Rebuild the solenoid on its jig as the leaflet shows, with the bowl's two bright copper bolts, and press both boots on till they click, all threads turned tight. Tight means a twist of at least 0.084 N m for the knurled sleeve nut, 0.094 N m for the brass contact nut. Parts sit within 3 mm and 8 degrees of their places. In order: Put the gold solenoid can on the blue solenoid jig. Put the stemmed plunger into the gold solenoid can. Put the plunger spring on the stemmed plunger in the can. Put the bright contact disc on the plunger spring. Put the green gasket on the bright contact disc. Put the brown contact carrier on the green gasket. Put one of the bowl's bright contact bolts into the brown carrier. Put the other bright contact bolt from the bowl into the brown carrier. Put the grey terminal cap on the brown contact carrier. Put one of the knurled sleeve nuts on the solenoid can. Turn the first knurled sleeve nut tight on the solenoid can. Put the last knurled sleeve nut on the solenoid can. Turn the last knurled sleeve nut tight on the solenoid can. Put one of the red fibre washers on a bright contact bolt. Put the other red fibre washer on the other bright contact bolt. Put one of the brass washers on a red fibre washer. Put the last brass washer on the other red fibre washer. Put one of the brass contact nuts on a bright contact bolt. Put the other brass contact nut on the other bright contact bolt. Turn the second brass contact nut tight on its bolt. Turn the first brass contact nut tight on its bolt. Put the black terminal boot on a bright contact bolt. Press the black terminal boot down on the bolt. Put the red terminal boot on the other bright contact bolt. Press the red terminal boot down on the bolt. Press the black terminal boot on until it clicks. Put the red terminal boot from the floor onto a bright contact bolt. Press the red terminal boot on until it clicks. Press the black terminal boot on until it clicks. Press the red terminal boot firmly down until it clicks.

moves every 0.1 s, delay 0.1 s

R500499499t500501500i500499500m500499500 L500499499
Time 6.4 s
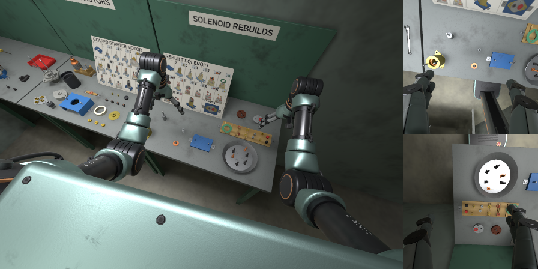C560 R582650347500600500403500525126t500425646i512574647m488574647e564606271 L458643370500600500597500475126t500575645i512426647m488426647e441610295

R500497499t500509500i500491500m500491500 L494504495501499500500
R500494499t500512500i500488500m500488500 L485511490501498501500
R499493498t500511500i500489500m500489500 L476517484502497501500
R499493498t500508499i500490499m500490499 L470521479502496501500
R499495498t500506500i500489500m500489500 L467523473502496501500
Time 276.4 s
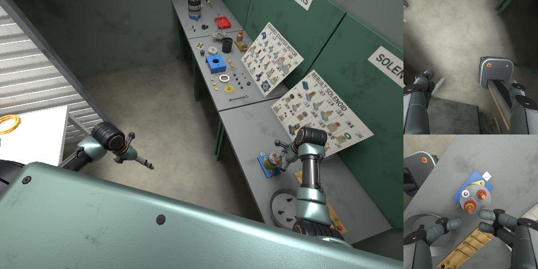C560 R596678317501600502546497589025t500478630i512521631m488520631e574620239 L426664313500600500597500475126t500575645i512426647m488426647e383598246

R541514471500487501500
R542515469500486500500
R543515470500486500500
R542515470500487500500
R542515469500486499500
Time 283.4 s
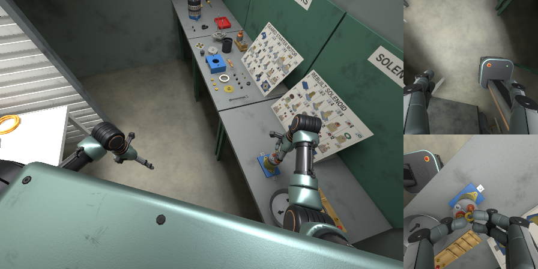C560 R587672329501600503538497592007t500485629i512510631m488509630e567618250 L426664313500600500597500475126t500575645i512426647m488426647e383598246

hold
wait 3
R501500498
hold
hold
R501499499
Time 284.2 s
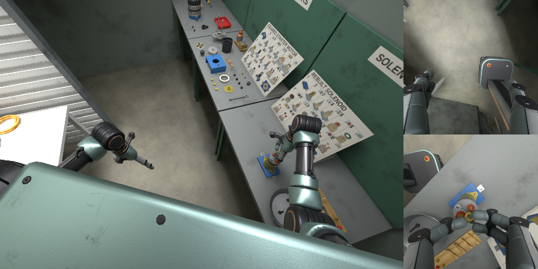C560 R588672328500600503538497592007t500485629i512510631m488509630e567618250 L426664313500600500597500475126t500575645i512426647m488426647e383598246

hold
hold
Rt500502499i500496498m500499499
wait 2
R501505500
R502510500
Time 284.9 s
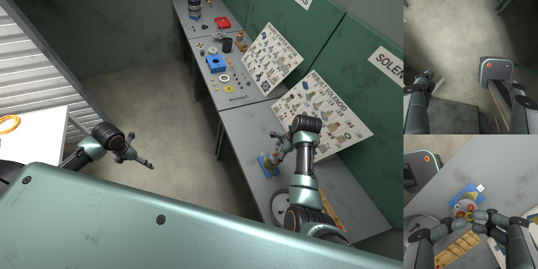C560 R588673329501600503538497592007t500485629i512510631m488509629e567618250 L426664313500600500597500475126t500575645i512426647m488426647e383598246

R502510500500500501500
R501508500
R501506499
R501506499
R500506499
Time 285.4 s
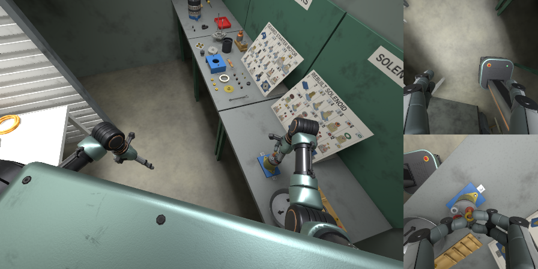C560 R588678329500600502538498592007t500485629i512510631m488509629e568617250 L426664313500600500597500475126t500575645i512426647m488426647e383598246

R500504499
R500502499
hold
hold
Rt500502499i500497498
Rt500501500i500499500
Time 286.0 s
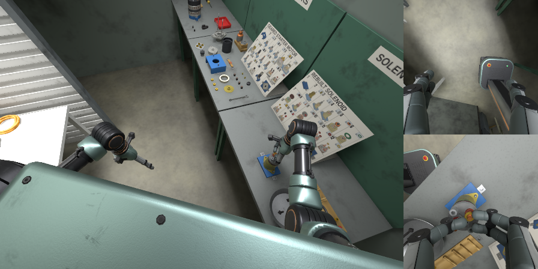C560 R588679329500600502538498592007t500485629i512510631m488509629e568617251 L426664313500600500597500475126t500575645i512426647m488426647e383598246

Rt500499500i500501500m500501500
Rt500498500i500502500m500503500
Rt500496500i500504500m500504500
Rt500494500i500508500m500508500
Rt500497500m500507501
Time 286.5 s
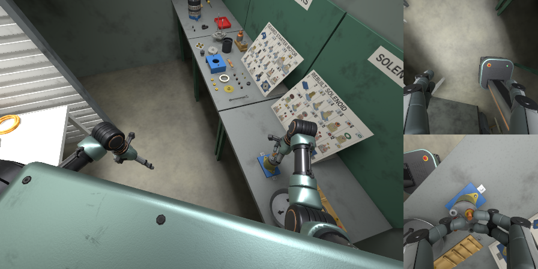C560 R588679329500600502538498592012t500483629i512513631m488511629e568617250 L426664313500600500597500475126t500575645i512426647m488426647e383598246

hold
Rm500503501
hold
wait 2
R501494498i500499499
R503488495500497500500
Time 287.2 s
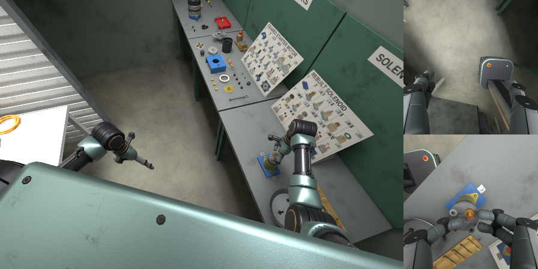C560 R588679329500600502538498592021t500480629i512519631m488518630e568617251 L426664313500600500597500475126t500575645i512426647m488426647e383598246

R512487484500484500500i500499500
R523489470499471499500
R531493460499462499500
R534498455500457500500
R534506454500454500500
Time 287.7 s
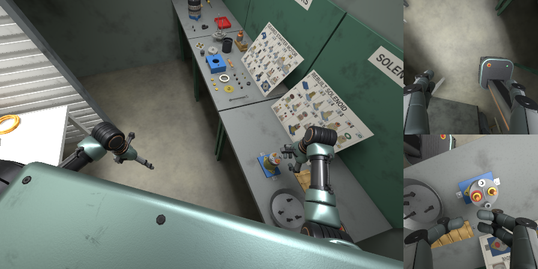C560 R601674313500600502483498599021t500480629i512518631m488518630e580619235 L426664313500600500597500475126t500575645i512426647m488426647e383597246

R534513455499453500500
R534518456499453500500
R532519459500455500500
R532521458500455500500
R532521456500454500500
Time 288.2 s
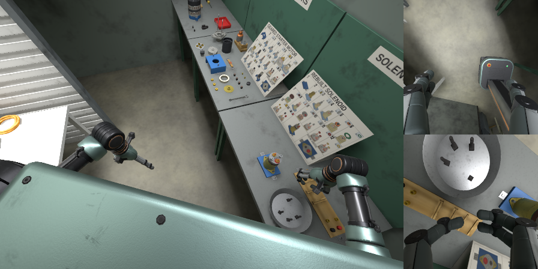C560 R619684289499600500414499551020t500480629i512518631m488518630e596613214 L426664313500600500597500475126t500575645i512426647m488426647e383598246

R532521455500454500500
R532520457500455500500
R530520460500457500500
R528518463500460500500
R523515468500466500500
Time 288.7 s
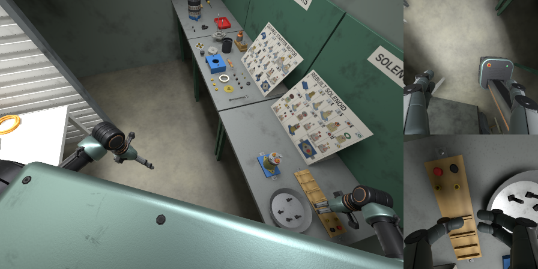C559 R635695267498600499404498471020t500480629i512518631m488518630e606604202 L426664313500600500597500475126t500575645i512426647m488426647e383598247

R518511476501474500500
R509509486500485500500
R503508494500494500500
hold
hold
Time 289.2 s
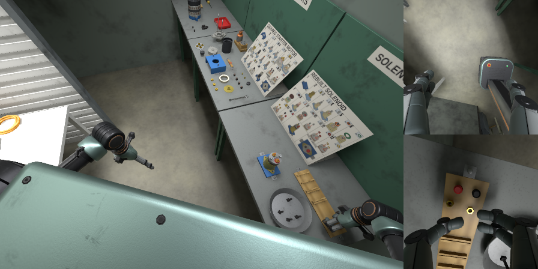C559 R640700260498600499415498448020t500480629i512518631m488518630e607602201 L426664313500600500597500475126t500575645i512426647m488426647e383598247

R500499500
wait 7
R499499500
hold
hold
hold
R499505500
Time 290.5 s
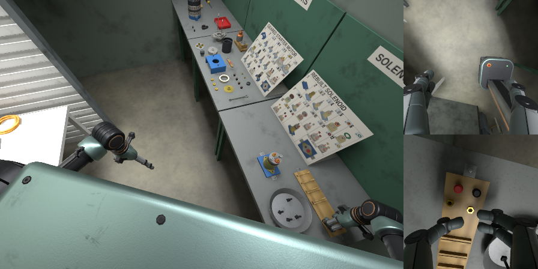C559 R640700260498600499415498448020t500480629i512518631m488518630e607603201 L426664313500600500597500475126t500575645i512426647m488426647e383598247

R499511500
R499514499500499499500
R499513499
R499510499
R500506499
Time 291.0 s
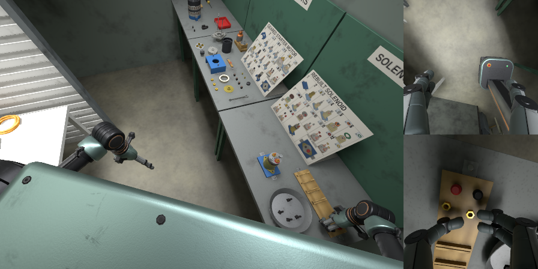C559 R640707260499600499415498447020t500480629i512518631m488518630e603606205 L426664313500600500597500475126t500575645i512426647m488426647e383598247

R499503500
hold
hold
hold
Rt500504500i500496500m500496500
Rt500505500i500495500m500495500
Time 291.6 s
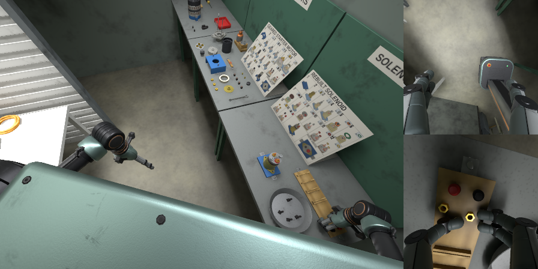C559 R640708261499600499415498447019t500481629i512517631m488518630e603607206 L426664313500600500597500475126t500575645i512426647m488426647e383598247

R500499499i500495500
Rt500504500i500495500m500495500
Rt500503500i500495500m500495500
Rt500503500i500495500m500495500
Rt500498500i500500499m500495500
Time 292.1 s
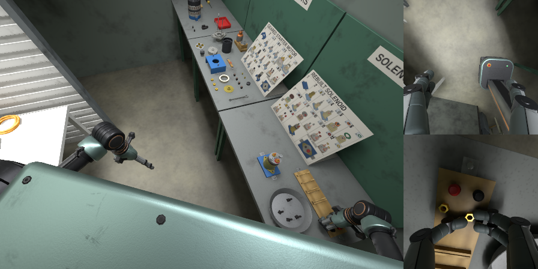C559 R640708260499600499415498447008t500486630i512511631m488511631e603607206 L426664313500600500597500475126t500575645i512426647m488426647e383598247

Ri500500499m500495500
Rt500500499i500498499m500498500
Rt500503499i500497499m500500499
Rt500505498i500496498m500500498
Rm500500499
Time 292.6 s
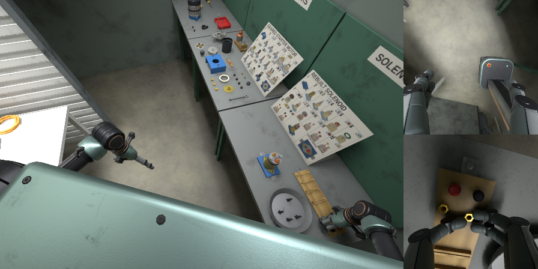C559 R640708260499600499415498447006t500486629i512511631m488507630e603607206 L426664313500600500597500475126t500575645i512426647m488426647e383598247

Ri500496498
Ri500495498
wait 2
R499494500500501500500
R497488502500504500500
R490484511500515500500
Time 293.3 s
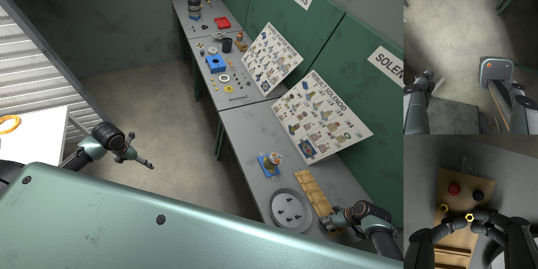C559 R640706261499600499414498449005t500486629i512511631m488506629e604606204 L426664313500600500597500475126t500575645i512426647m488426647e383598247

R481483522500527500500
R474480530500536500500
R471479535500542499500
R469478538500545499500
R468477538501546500500
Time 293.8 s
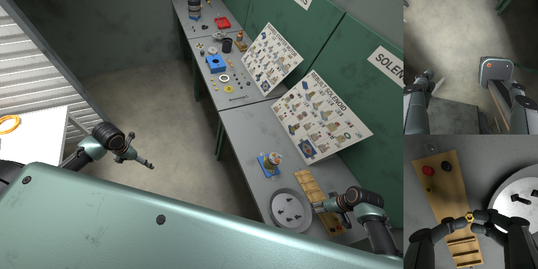C559 R629697273499600499400499498005t500486629i512511631m488506629e601609206 L426664313500600500597500475126t500575645i512426647m488426647e383598247

R469477537501546500500
R468477538500547500500
R469478537500546501500
R469477537501546501500
R468477537501546500500
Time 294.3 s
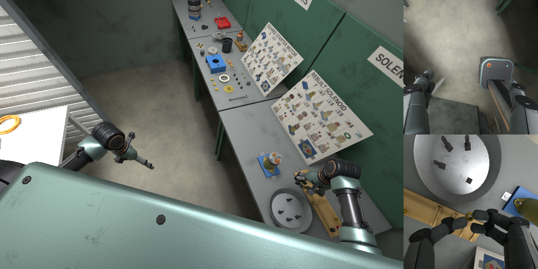C560 R611684297500600501442499581005t500486629i512511631m488506629e587618222 L426664313500600500597500475126t500575645i512426647m488426647e383598247

R468477537500546500500
R471479535500544501500
R472480533501541501500
R477483527501534501500
R482487521501527501500
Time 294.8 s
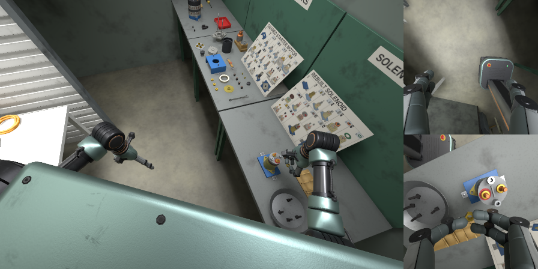C560 R594672316500600502519498598005t500486629i512511631m488506629e573620240 L426664313500600500597500475126t500575645i512426647m488426647e383598246

R490495511500516500500
R496502503500506500500
R500503500
hold
R501500499
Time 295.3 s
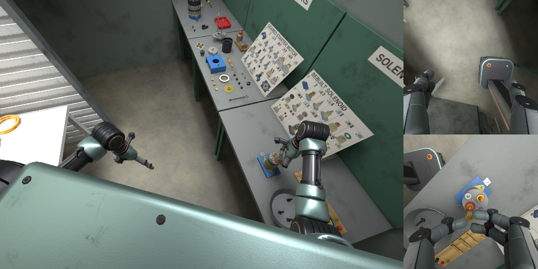C560 R590671321500600502538498592005t500486629i512511631m488506629e570620243 L426664313500600500597500475126t500575645i512426647m488426647e383598246

hold
hold
hold
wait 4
R500504499500501501500
R501508499501501503500
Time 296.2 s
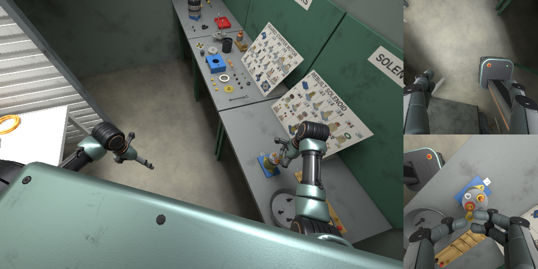C560 R590672321499600502539498592005t500486629i512511631m488506629e570620243 L426664313500600500597500475126t500575645i512426647m488426647e383598246

R501509498501500503500
R501509498501500503500
R501508499
R501506499
R500505499
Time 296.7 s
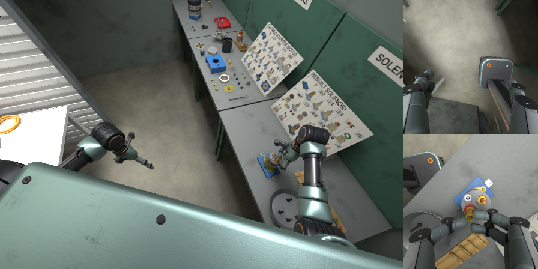C560 R591677321495600503539499592005t500486629i512511631m488506629e572619242 L426664313500600500597500475126t500575645i512426647m488426647e383598246

R500505499
R500504499
R500503499
R500502499
hold
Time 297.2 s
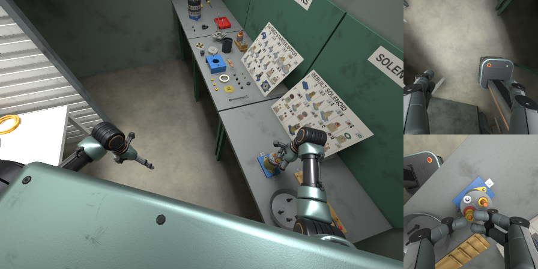C560 R591680321495600503539499592005t500486629i512511631m488506629e572619242 L426664313500600500597500475126t500575645i512426647m488426647e383598246

Rt500503499i500494497
hold
Rt500502499i500496497
Rt500501499i500499499
Rt500499500i500501500m500501500
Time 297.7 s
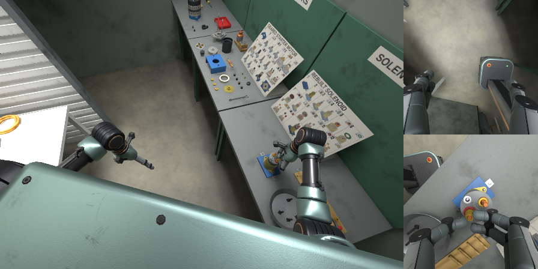C560 R591680321495600503539499592005t500486630i512511631m488506629e572619242 L426664313500600500597500475126t500575645i512426647m488426647e383598246

Rt500498500i500502500m500503500
Rt500496500i500504500m500504500
Rt500495500i500505500m500505500
Rt500497500i500505500m500508501
Rm500507501
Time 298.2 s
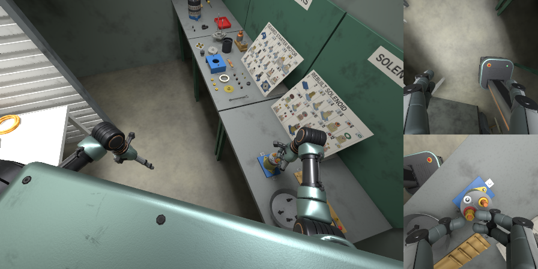C560 R591680321495600503539499592016t500481630i512516631m488512629e572619242 L426664313500600500597500475126t500575645i512426647m488426647e383598246

hold
hold
hold
hold
R501494498500499500500m500501500
R503490496500498500500
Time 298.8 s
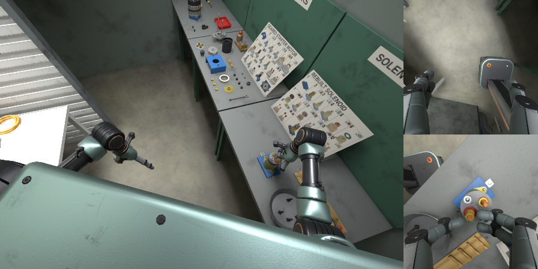C560 R591680321495600503539499592019t500481630i512518631m488517630e572619242 L426664313500600500597500475126t500575645i512426647m488426647e383598246

R513495487500493499500
R525503476501487499500
R534509467501482499500
R539512464501480499500
R540513462500478499500
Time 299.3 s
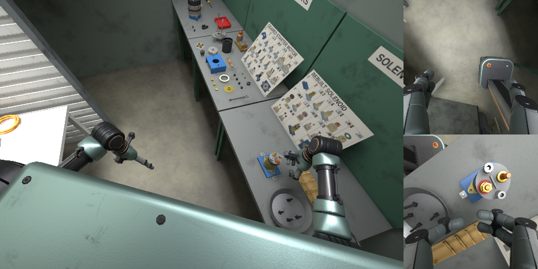C560 R602680310497600503518498598019t500481630i512518631m488518630e580619234 L426664313500600500597500475126t500575645i512426647m488426647e383598246

R540514461500478499500
R539514463500479499500
R539513462500479499500
R539513462501478499500
R540513462501478499500
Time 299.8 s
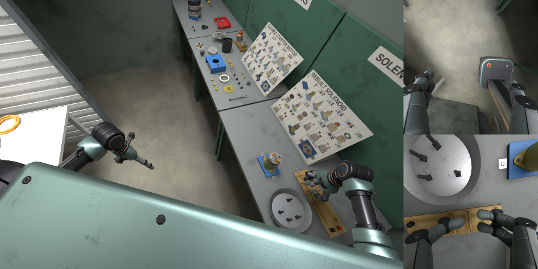C560 R627689287497600502472497596020t500481630i512518631m488518630e600611214 L426664313500600500597500475126t500575645i512426647m488426647e383598246

R540513463500479499500
R539513463500479499500
R537512464500479499500
R533511467500481498500
R527509472500484498500
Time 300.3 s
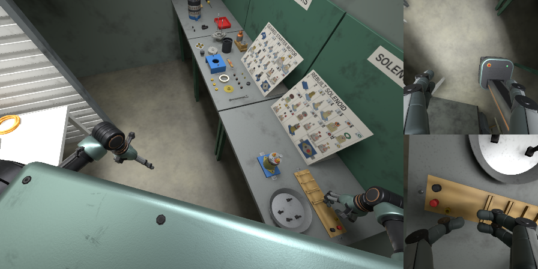C559 R646696270498600501440498580020t500481630i512518631m488518630e608604208 L426664313500600500597500475126t500575645i512426647m488426647e383598247

R521507479500488499500
R512507488500493500500
R504506495
R500504499
hold
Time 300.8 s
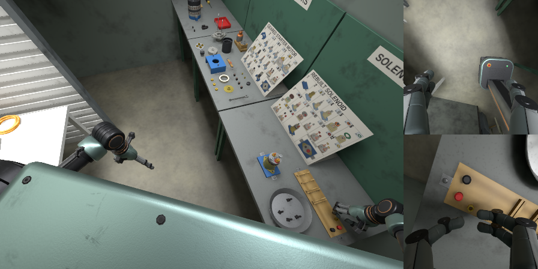C559 R654700262498600501429498570020t500481630i512518631m488518630e610602209 L426664313500600500597500475126t500575645i512426647m488426647e383598247

hold
hold
hold
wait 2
R498504498
R496510497
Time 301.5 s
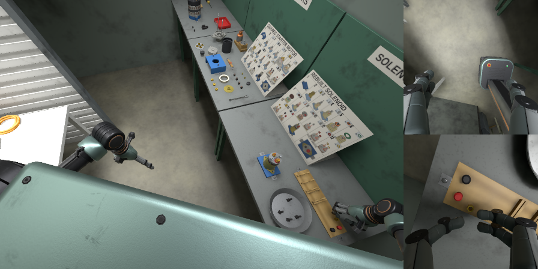C559 R653701262499600501429498570020t500481630i512518631m488518630e610602209 L426664313500600500597500475126t500575645i512426647m488426647e383598247

R497513498
R499513499
R499510500
R500506499
R500503499
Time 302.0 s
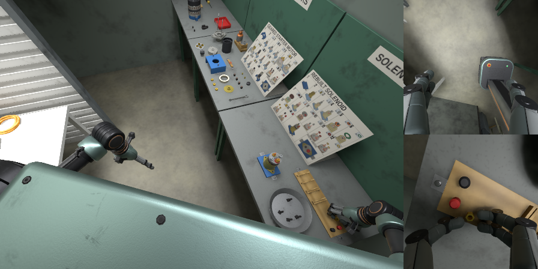C560 R653707262498600501429498570020t500481630i512518631m488518630e607605213 L426664313500600500597500475126t500575645i512426647m488426647e383598247

hold
hold
Rt500504500i500495499m500496500
Rt500505500i500494499m500495500
hold
Rt500504500i500495500m500495500
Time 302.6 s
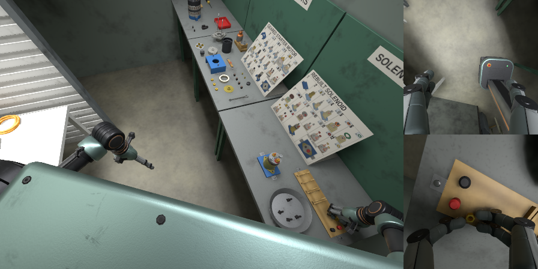C559 R653708262498600501429498570012t500485629i512514630m488514630e607605214 L426664313500600500597500475126t500575645i512426647m488426647e383598247

Rt500503500i500495500m500495500
Rt500498500i500500501m500495500
Ri500501499m500495500
Ri500501499m500495500
Rt500501499i500498499m500500499
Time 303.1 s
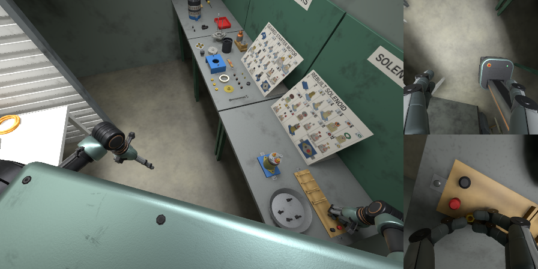C559 R653708262498600501429498570008t500485630i512512631m488508631e607605214 L426664313500600500597500475126t500575645i512426647m488426647e383598247

Rt500504499i500496499m500500499
Rm500500499
Rt500504499
Ri500496499
hold
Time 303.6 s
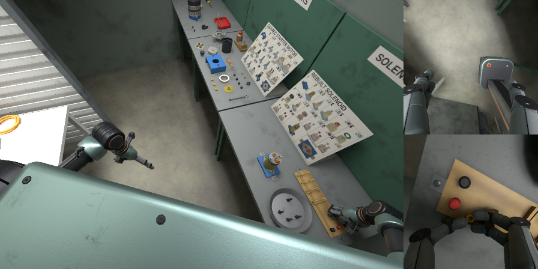C559 R653708262498600501429498570005t500487629i512511631m488506630e607605214 L426664313500600500597500475126t500575645i512426647m488426647e383598247

Ri500495498m500499500
R500498499
R499494500
R497489502501499500500
R487485511500496500500
R476483523500493499500
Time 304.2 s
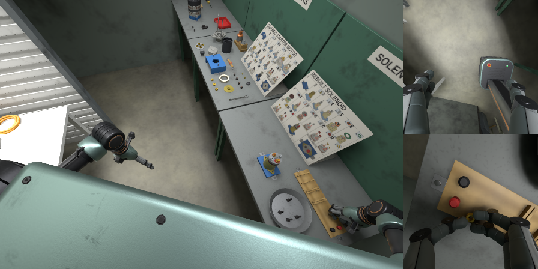C559 R651705263498600502428498569005t500486630i512511631m488506629e607605210 L426664313500600500597500475126t500575645i512426647m488426647e383598247

R468482531499491499500
R464481535499489500500
R463480537499489500500
R462480538499489500500
R463480538499489500500
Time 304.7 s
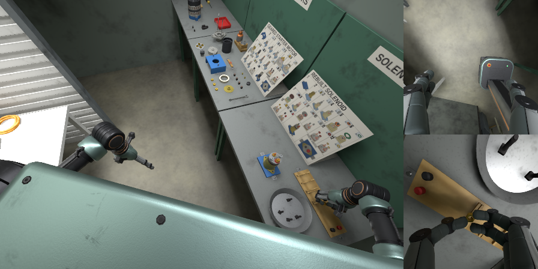C559 R636696279500600500417500556005t500486630i512511631m488506629e602609213 L426664313500600500597500475126t500575645i512426647m488426647e383598247

R463480537499489501500
R463480536499489501500
R463480537499489500500
R463480538500489500500
R462480538500488500500
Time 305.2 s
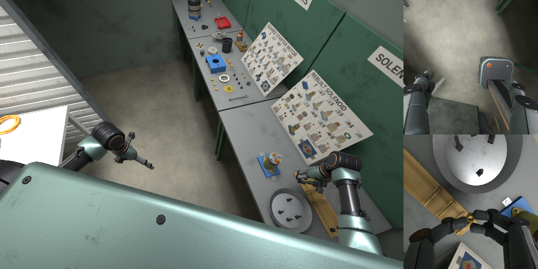C560 R613684302499600498407500535005t500486630i512511631m488506629e587617230 L426664313500600500597500475126t500575645i512426647m488426647e383598246

R463480536499489500500
R463480536499489501500
R465481535499489501500
R468482532499490500500
R474485526499492500500
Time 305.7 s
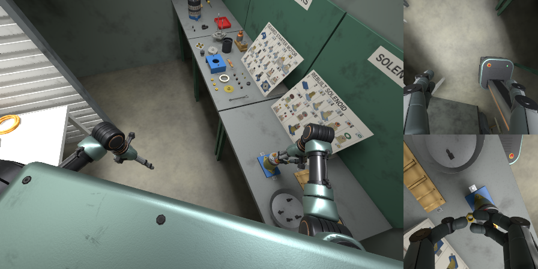C560 R593674322499600496401500515005t500486630i512511631m488506629e571617249 L426664313500600500597500475126t500575645i512426647m488426647e383598246

R480489519500494500500
R489497510500497500500
R496503504
hold
hold
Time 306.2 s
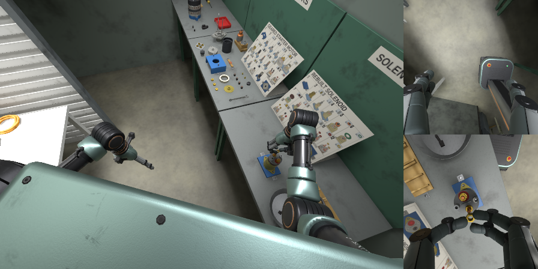C560 R586671330500600495400500508005t500486630i512511631m488506629e566616255 L426664312500600500597500475126t500575645i512426647m488426647e383597246

hold
hold
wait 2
R501500498
hold
hold
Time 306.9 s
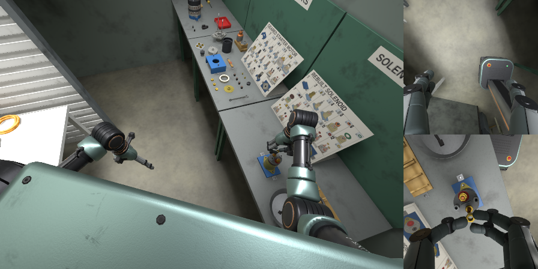C560 R586672329500600495400500508005t500486630i512511631m488506629e566616255 L426664313500600500597500475126t500575645i512426647m488426647e383598246

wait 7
R501504499499499501500
R502508500
R503509501499500500500
R503508500499500500500
R501507499
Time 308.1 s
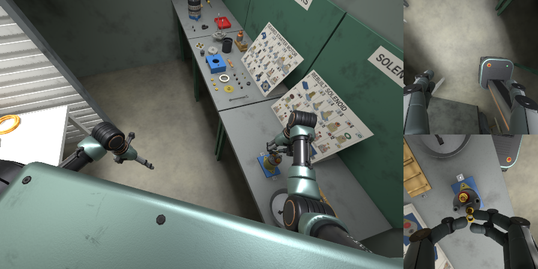C560 R587675330499600493400500507005t500486630i512511631m488506629e567615257 L426664313500600500597500475126t500575645i512426647m488426647e383598246

R500506499
R500505499
R501505499
R501504499
R500504499
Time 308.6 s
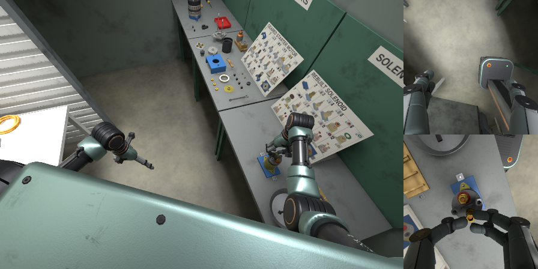C560 R587679330499600493400499507005t500486630i512511631m488506629e568615257 L426664313500600500597500475126t500575645i512426647m488426647e383597246

R500502499
hold
hold
Rt500502500i500497499
Rt500500499i500499500
